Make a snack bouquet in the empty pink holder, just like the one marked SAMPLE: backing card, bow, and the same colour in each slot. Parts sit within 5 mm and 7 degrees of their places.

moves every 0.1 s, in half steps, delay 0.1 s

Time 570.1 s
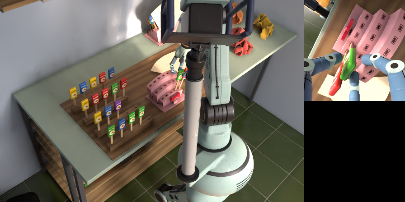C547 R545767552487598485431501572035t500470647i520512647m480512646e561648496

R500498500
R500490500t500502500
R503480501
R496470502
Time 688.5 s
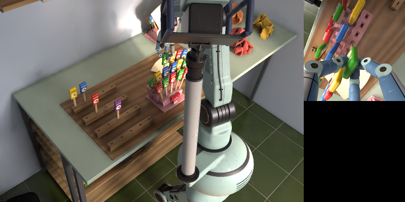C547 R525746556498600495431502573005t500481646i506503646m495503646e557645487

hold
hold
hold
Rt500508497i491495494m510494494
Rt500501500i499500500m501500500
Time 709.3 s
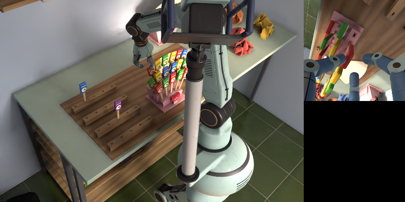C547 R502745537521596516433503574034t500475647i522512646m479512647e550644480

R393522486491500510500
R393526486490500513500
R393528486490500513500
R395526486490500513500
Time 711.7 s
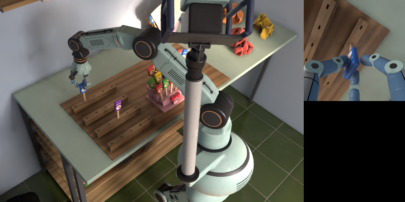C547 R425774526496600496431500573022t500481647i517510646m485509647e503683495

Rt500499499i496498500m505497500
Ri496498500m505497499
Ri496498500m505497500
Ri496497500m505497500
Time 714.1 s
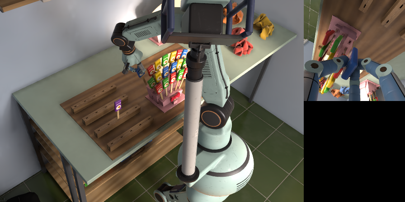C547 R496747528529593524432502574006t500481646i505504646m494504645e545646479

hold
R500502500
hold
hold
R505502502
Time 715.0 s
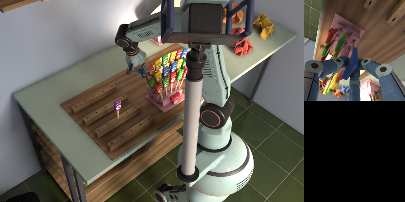C547 R498748529530592525432502574006t500481646i505504646m494504645e546645478

R503510503
R504516505
R503520507499500498500
R501524508500500496500
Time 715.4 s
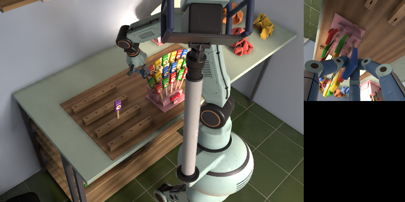C547 R499750530530592525432503574006t500481646i505504646m494504645e545646480

R501524506500502496500
R501522506500502496500
R501518506500500496500
R502510504
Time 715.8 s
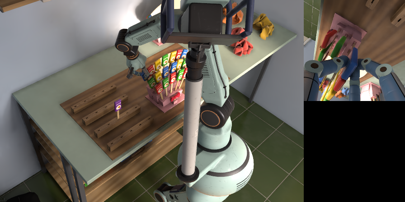C547 R499755531534591524433505574006t500481646i505504646m494504645e541648482

hold
hold
Rt500513494i486491490m513492491
Rt500505497i498498496m501499497
Rt500495500i513507500m487507501
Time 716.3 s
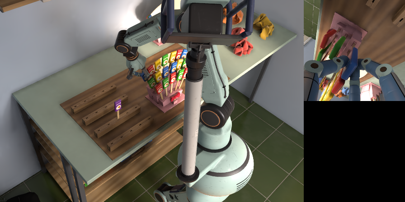C547 R499756531534591524433505574006t500481646i506504645m494504645e540648482

Rt500492501i517509501m483509502
R500500500t500491501i519509502m482509503
Rt500495500i511505501m490505501
Rt500499500i504502500m497502500
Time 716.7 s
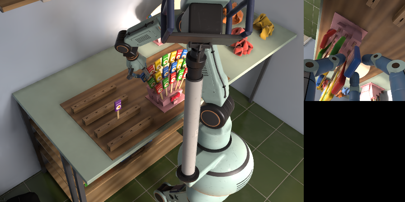C547 R500756531534591524433505574038t500472647i524513646m477514647e540648482

hold
Ri499500500
R500498500
R497490497
R493480494
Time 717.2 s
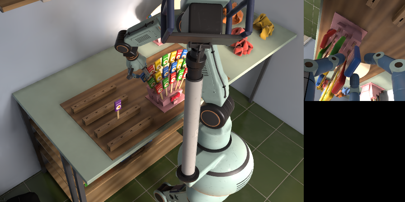C547 R499755531534591524433505574038t500473647i523514646m477514646e541648482

R488466499
R480450509499498498500
R480452524494492492500
R487472541488484483500
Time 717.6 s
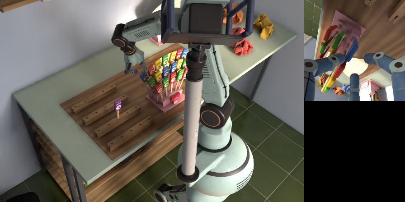C547 R496746533536590524431508572038t500473647i523514646m477514646e541648482

R494490551485480476500
R496500550484478474500
R498510545485478476500
R504514542487476475500
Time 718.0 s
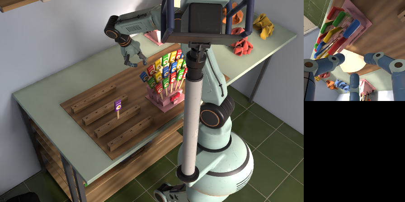C547 R495745543548586520424529558038t500473647i523514646m477514646e532654489

R504518542487476475500
R503522540485478476500
R505528541484478474500
R508532542484476474500
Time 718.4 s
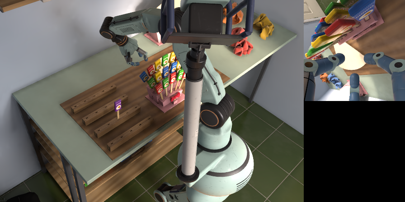C547 R496750552559578519423549541038t500473647i523514646m477514646e524662496

R508534542485476476500
R508536542485476476500
R509540544487476475500
R510546546487476475500
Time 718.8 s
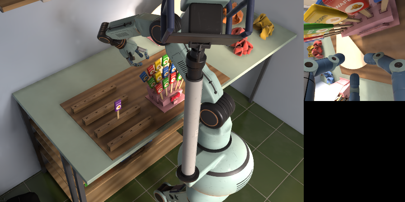C547 R499757562569569522428566520038t500473647i523514646m477514646e517673503

R512548547485478476500
R514552551485478476500
R513560553485476476500
R515568557485476476500
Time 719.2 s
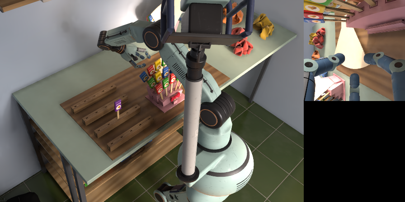C547 R501769573577558527440580500038t500473647i523514646m477514646e512686511

R516572561486476478500
R518580564488478477500
R519580562490482483500
R517578558493488490500
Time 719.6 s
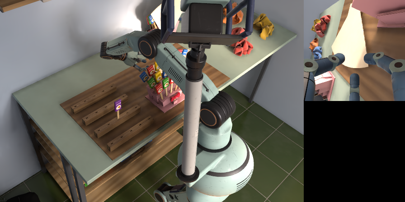C547 R505785586581548533454587483038t500473647i523514646m477514646e508704519

R515564548498494496500
R513550534
R508532518
R503514507
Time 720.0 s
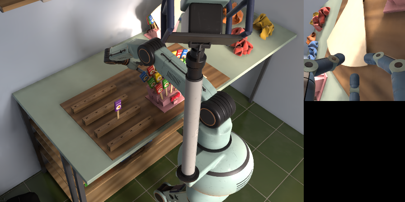C547 R508796594581547534457588481038t500473647i523514646m477514646e508716524

R501504502500498500500
hold
hold
R505514506
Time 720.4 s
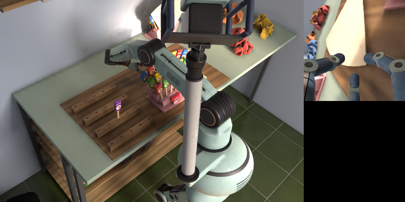C547 R508796594581547535457588481038t500473647i523514646m477514646e508716524

R509530511500502500500
R511534510
R510530509
R510522507
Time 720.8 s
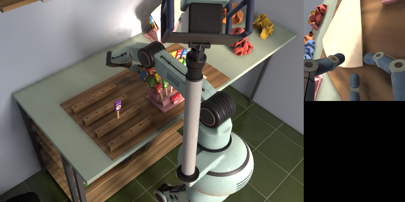C547 R510803596581547534457588481038t500473647i523514646m477514646e509722526

R512518508
R515514509
R517510510
R517504508
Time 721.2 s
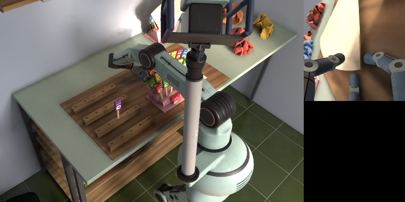C547 R513806598581547534457588481037t500473647i523513646m477513646e510723527

R517504508
R511504506
Ri500502501
Rm499502501
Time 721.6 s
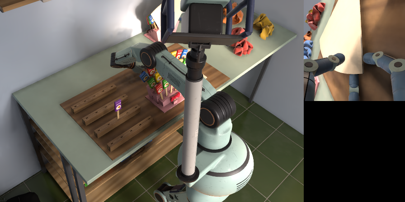C547 R515806599581548534456588481037t500473647i523512647m477512646e511722528

hold
Rt500505500i495499501m504499501
Ri495499500
Rt500505500i494498500m505498500
R501502502500500500500t500505500i494498500m506498500
Rt500505500i494498500m506498500
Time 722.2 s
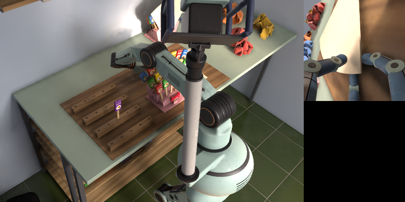C547 R515806599581547534456588481027t500478647i519510647m480510647e511723528

Rt500505500i494498500m505498500
Rt500505500i494497500m506497500
Rt500505500i495497500m505497500
Rt500505500i495496499m506497499
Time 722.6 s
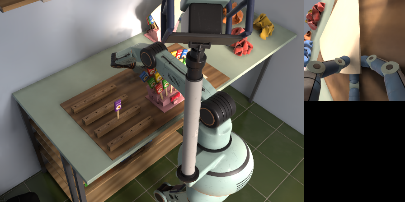C547 R515806599581548534456588481016t500484647i513508647m486508647e511723528

Rt500505500i494496499m506497499
Rt500500499m506497499
Rt500500499i494497499m505496499
Rt500502499i496497499m504497499
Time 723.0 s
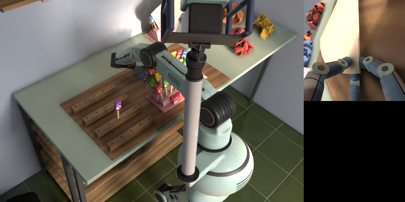C547 R515806599581547534456588481006t500487647i508505647m492506647e511723528

Rt500509497i492495495m507495495
hold
hold
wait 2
R500478500
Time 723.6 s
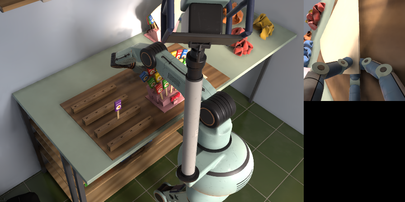C547 R515806599581547534456588481003t500488647i506505647m493505646e511723528

R500452500501500497500
R499428498503500492500
R499412498505500487500
R499400498506500484500t500508496i492495495m508494495
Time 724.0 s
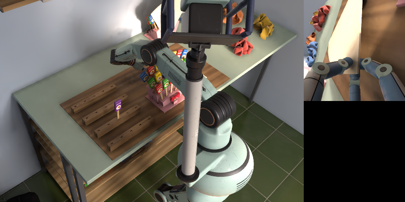C547 R515794599583544535460590483002t500489647i506504646m493505646e512714526

R498396501508500483500t500509496i491494494m509494495
R494396507506502489500i490494493m510494494
R489404514507504497500t500510495i489493493m511494493
R483422516516506506500t500512494i488493493m512493493
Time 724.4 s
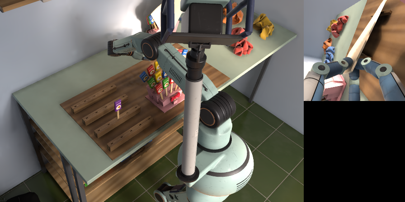C547 R514772600586535536468594487001t500488647i506504646m494503646e513704524

R479442512525506513500i487492492m513493492
R477456504530508517500t500513493i486492491m514492491
R478464495531508519500t500514493i485491490
R482468488531508519500t500515492i484491489m516491489
